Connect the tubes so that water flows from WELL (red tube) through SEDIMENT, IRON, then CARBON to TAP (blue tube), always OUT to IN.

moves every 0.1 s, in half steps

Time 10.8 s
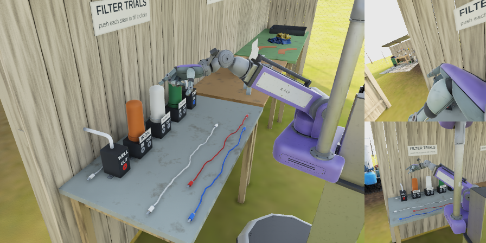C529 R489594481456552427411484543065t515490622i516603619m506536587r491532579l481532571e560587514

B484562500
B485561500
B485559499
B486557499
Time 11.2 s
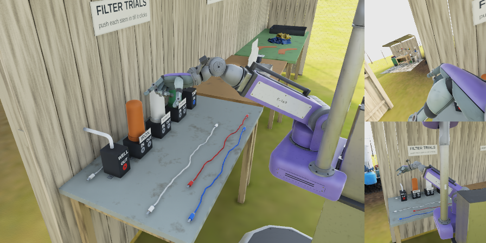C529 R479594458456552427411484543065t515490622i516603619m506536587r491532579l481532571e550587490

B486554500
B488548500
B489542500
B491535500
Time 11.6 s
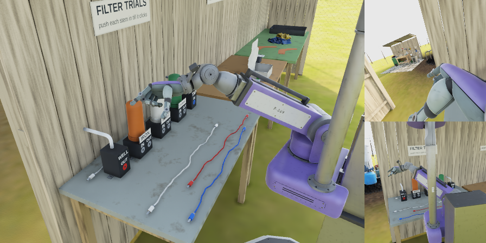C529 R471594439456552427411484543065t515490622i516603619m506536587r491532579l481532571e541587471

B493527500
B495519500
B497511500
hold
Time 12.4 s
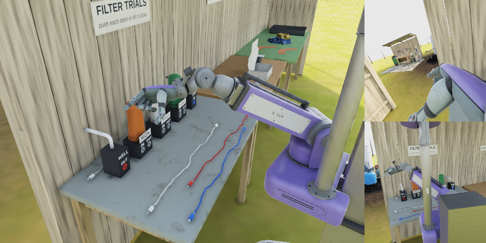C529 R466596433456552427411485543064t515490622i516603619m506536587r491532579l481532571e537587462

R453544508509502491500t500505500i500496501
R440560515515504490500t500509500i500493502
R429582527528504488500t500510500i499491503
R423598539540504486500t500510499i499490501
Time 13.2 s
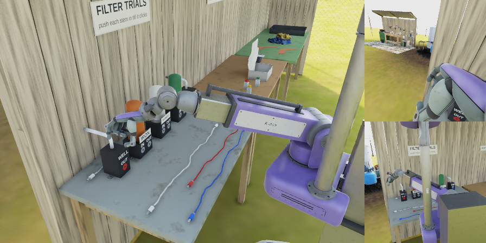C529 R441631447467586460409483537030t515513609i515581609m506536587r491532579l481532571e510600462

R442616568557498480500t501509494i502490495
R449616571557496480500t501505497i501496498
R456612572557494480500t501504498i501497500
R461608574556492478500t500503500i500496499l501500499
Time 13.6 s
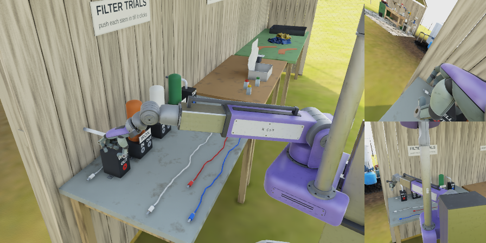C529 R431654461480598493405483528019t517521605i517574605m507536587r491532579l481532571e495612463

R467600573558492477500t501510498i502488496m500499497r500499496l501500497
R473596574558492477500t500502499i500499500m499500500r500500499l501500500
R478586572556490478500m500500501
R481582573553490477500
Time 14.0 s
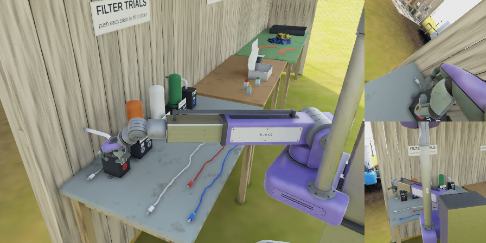C529 R426672476494596528402490516014t517524604i517571605m506536587r491532578l482532570e484625463

R484582566549490477500
R485586555541492479500
R489582535526494485500
R493572517512498492500
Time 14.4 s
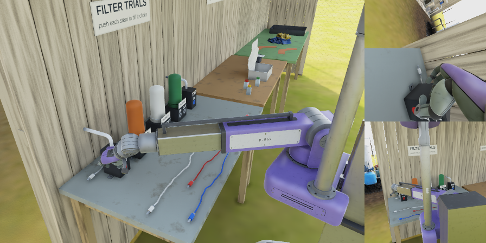C529 R423688486504587549401499510015t517523604i517572605m507536587r491532578l482532570e475639464

R498556505
R501542502
R502524499
hold
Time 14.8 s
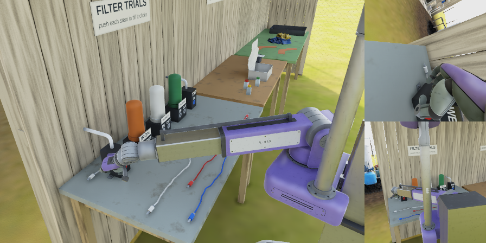C529 R423696487505587550401500510015t517523604i517572605m507536587r491532578l482532570e474647464

hold
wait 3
R503496501
R503494501
hold
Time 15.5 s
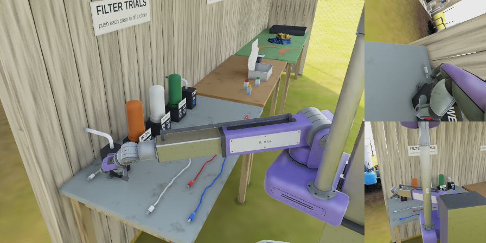C529 R423696486505587550401499510015t517523604i517572605m507536587r491532578l482532570e474647464

R503496501
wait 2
B504501500
B515504500
B530507500
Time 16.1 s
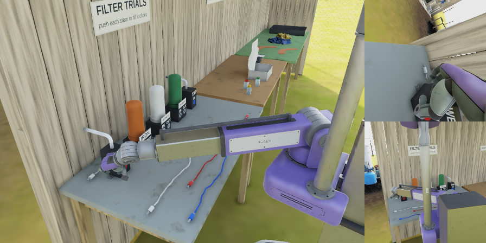C529 R422695487504587550401499510015t517523604i517572605m507536587r491532578l482532570e472647465

R497502504499500498500 B542510500
B546511500
B542510500
B532507500
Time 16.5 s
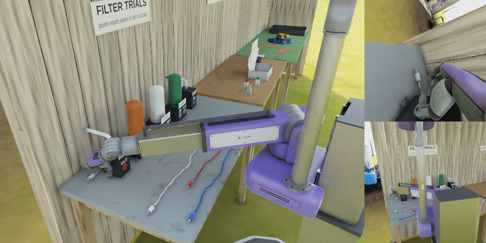C529 R404696495505587549401500510015t517523604i517572605m507536587r491532578l482532570e455647472

B516503500
hold
hold
hold
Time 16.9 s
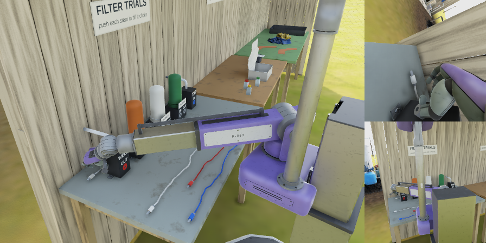C529 R402695497505587549401500510015t517523604i517572605m507536587r491532578l482532570e452647474

hold
hold
hold
hold
R500498500
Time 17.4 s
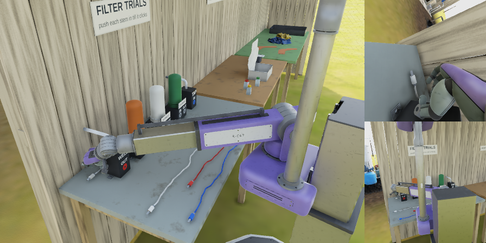C529 R401695497505587549401500510015t517523604i517572605m507536587r491532578l482532570e452647474

R497502499500502500500
R494504501500504500500
R491506500500504500500
R491504500500504500500
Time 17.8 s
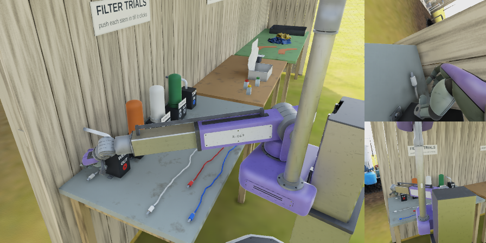C529 R400697497506587549401500512015t517523604i517572605m507536587r491532578l482532570e450648474

R491504500500504500500
R491504500500504500500
R494508501500504500500
R496508500501504502500
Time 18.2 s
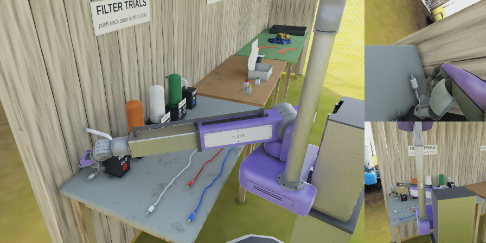C529 R398698497508587549401500515015t517523604i517572605m507536587r491532578l482532570e447649473

R496510500501506502500
R496510500500506500500
R496510500
R497510499500504500500
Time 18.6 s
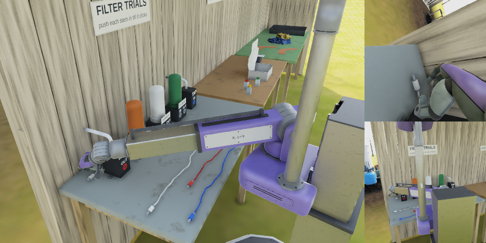C529 R397700497509587549402500518015t517523604i517572605m507536587r491532578l482532570e445651472

R497508499500504500500
R498508501500506500500
R496508502500506500500
R496510500
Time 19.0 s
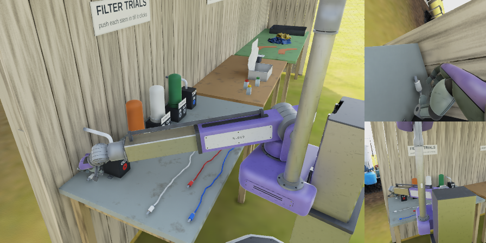C529 R396703497511587549402500522015t517523604i517572605m507536587r491532578l482532570e443653472

R496510500500504500500
R497510499
R500510500
R500510500
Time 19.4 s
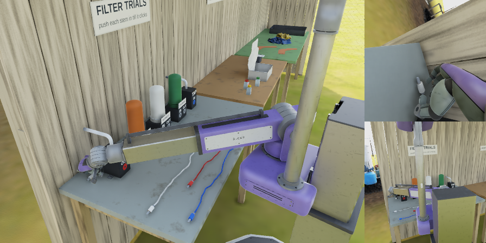C529 R395705497512587549403500523015t517523604i517572605m507536587r491532578l482532570e442655471

R500510500
R500510500
R500510500
R501510502
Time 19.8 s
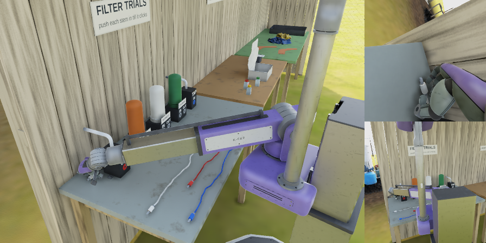C529 R395707497512587549403500523015t517523604i517572605m507536587r491532578l482532570e441657471

R501510502
R503510501
R502510499
R502510499
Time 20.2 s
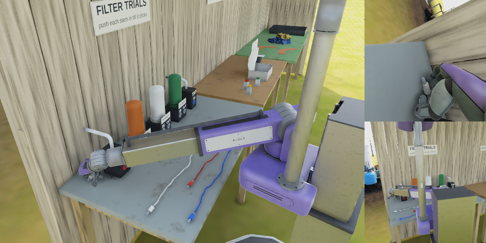C529 R394709497512587549403500523015t517523604i517572605m507536587r491532578l482532570e441659471

R503496501
hold
hold
hold
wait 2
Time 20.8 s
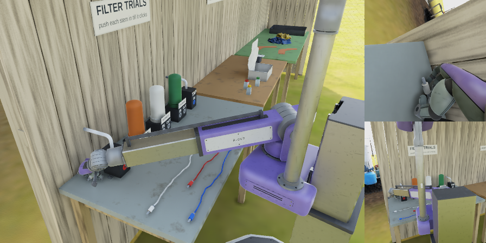C529 R395709497512587549403500523015t517523604i517572605m507536587r491532578l482532570e441659471

R502500499i500499500
R502502499t501506499i501494498m500500498r500499499l501500499
Rt501516495i503483493m500499496r500499496l501500497
Rt503526488i506474484m500498496l502499496
Rt504529484i506474480m500498496r500499496l502499496
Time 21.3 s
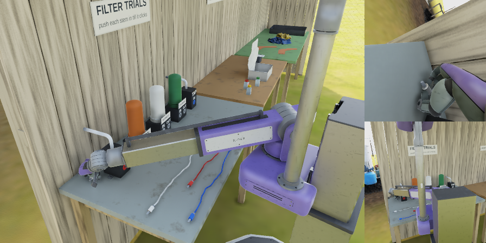C529 R394710497512587549403500523000t518533602i519559599m507535583r492531575l482531567e441659471

Rt504525486i504482488m500498496r500499496l502500496
Rt503522488i503485493m500498496r500499496l501499496
Rt502519489i502487494m500499496r500499496l501499496
Rt502519487i503485491m500499496r500499496l501499496
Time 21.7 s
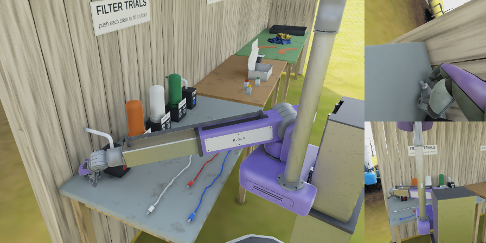C529 R395709496512587549403500523000t518536603i519560602m507533579r492530572l483530563e441659471

Rt503521484i504481487m500499496r500499496l501500497
Rt504523481i504478483m500499496r500499496l501500498
Rt504524481m500499496r500499496l500501498
Rt505529476i506474479m500500496r500500496
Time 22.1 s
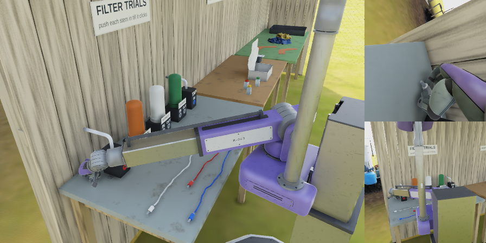C529 R395709496512587548403500523000t518536603i519560602m507532574r492528567l483530558e441659471

R501492493r500500496l500501499
R499478476501502502500m500500497l500501499
R501464454501492502500m500501498r500500497
R511458434501474502500
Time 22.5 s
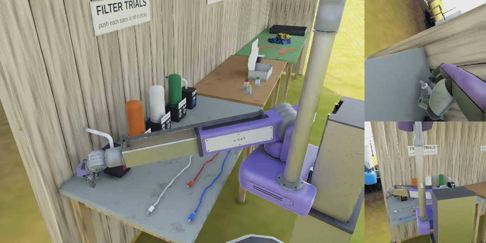C529 R394705491510587549402500520000t518537604i519560602m507532570r492528564l483531556e442657467

R527460426500458500500
R541464421500448500500
R558466421500442500500
R577468418500440500500
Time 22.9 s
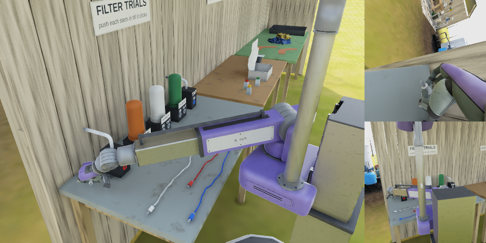C529 R400700478496586550400500491000t518537604i519560602m507533570r492528564l483531556e455651462

R597470417498442501500
R612474420497444499500
R626478425499450498500
R632480433500456500500
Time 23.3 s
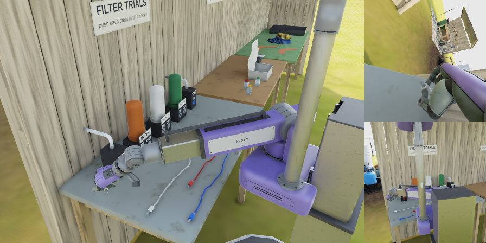C529 R422694460476586545412500453000t518537604i519560602m507533570r492528564l483531556e479646459

R628484444500466500500
R619488455497478499500t504528474
R597492466499488498500
R575494475499494498500
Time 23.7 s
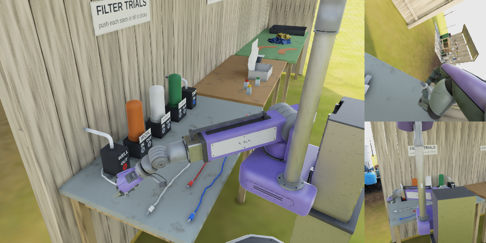C529 R443692452470586541419499441000t517537603i519560602m507533570r492528564l483531556e501644457

R549496486
hold
hold
hold
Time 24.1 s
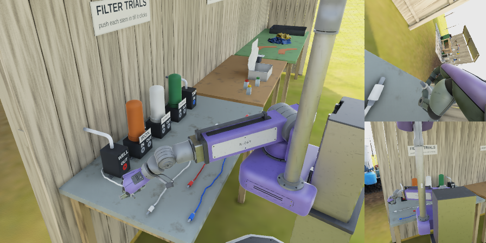C529 R447692450470586541419500441000t517537603i519560602m507533570r492528564l483531556e506643456

hold
R503498501
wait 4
B500499500
B498495500
B496488500
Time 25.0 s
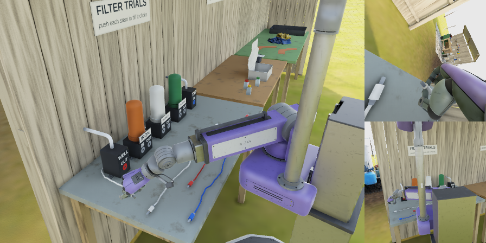C529 R447692451470586541419500441000t517537603i519560603m507533570r492528564l483531556e507643457

R504498503 B495481500
B493475500
B491469500
B489463500
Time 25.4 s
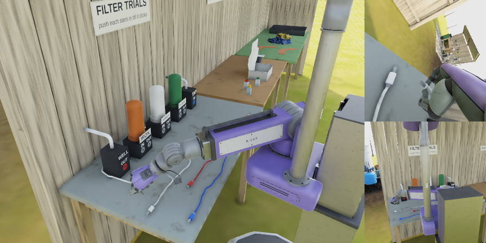C529 R456692457470586541419500441000t517537603i519560603m507533570r492528564l483531556e516643463

B488458500
B486453500
B485447500
B484444500
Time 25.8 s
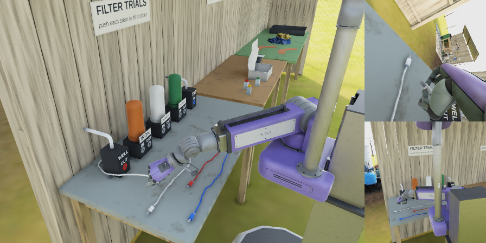C529 R472692468470586541419500441000t517537603i519560603m507533570r492528564l483531556e532643474

B483440501
Rt506528473i506474479 B482437501
B481432500
B480431500
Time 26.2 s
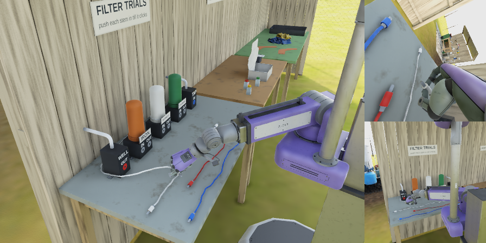C529 R494692484470586540419500441000t518537603i519560602m507533570r492528564l483531556e554644490

B479428500
B479427500
B479426500
B479427500
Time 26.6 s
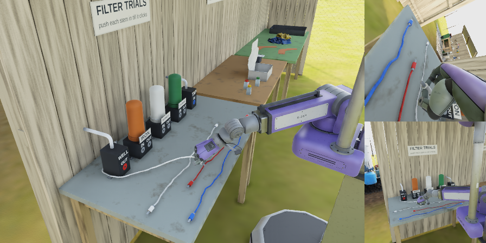C529 R520692503470586540419500441000t518537603i519560602m507533570r492528564l483531556e580644508

B479428500
B479428501
B480430501
B480432500
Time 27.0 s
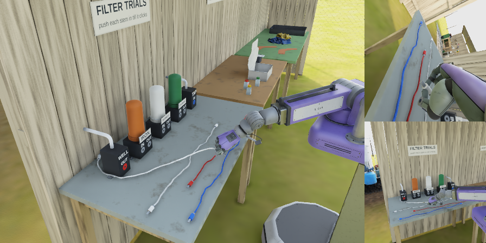C529 R546692520470586540420500441000t518537603i519560602m507533570r492528564l483531556e605644526

B481435500
B482439500
B483442500
B484445500
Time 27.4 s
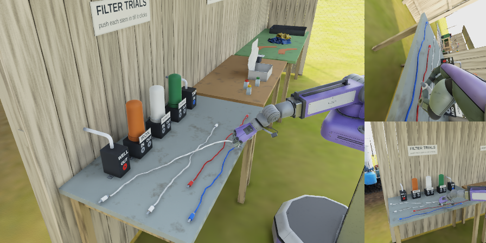C529 R568692536470586540420500441000t517537603i519560603m507533570r492528564l483531556e627644542

B486451500
B487455500
B489461500
B491467500
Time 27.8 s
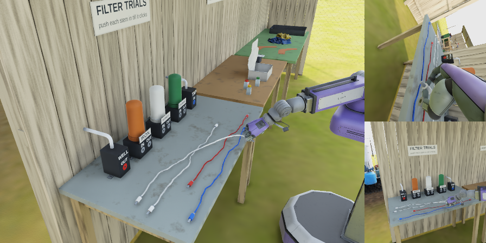C529 R584692548470586540420500441000t517537603i519560603m507533570r492528564l483531556e643644554

B492473500
B494479500
B496485500
B498492500
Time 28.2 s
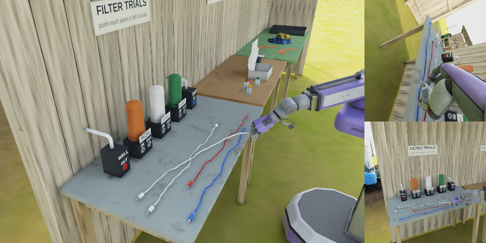C529 R591692553470586540420500441000t517537603i519560603m507533570r492528564l483531556e651644559

hold
hold
Ri506474480
hold
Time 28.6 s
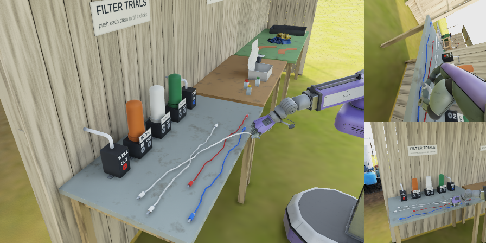C529 R592692554470586540420500441000t517537603i519560603m507533570r492528564l483531556e652644560

hold
hold
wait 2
R498498510
R495496521500498500500
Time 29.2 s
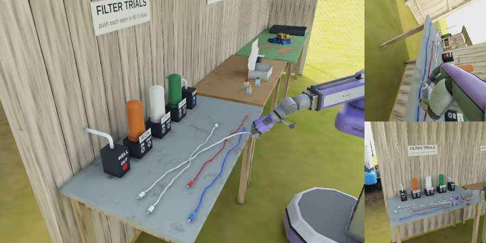C529 R592692554470586540419500441000t517537603i519560603m507533570r492528564l483531556e652644560

R494496528500494500500
R495496530500490500500
R494498532500486500500
R494496532500484500500
